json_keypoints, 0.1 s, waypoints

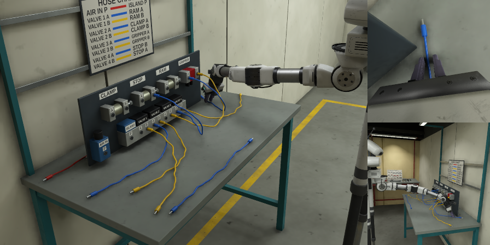R 988 -235 15, 44 -23 -87, -45 -89 0, 22. Base. Camera -38 1476 769, 52 -75 -41, -83 -56 -4
{"arm": {"points": [935.0, -207.4, 119.4, 997.8, -216.0, 15.4, 978.8, -253.2, 15.4]}, "base": [0.0, 0.0, 0.000]}

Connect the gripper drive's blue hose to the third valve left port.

{"arm": {"points": [935.6, -208.0, 117.8, 992.9, -225.6, 13.4, 983.9, -243.5, 13.4]}, "base": [0.5, -0.3, 0.000]}
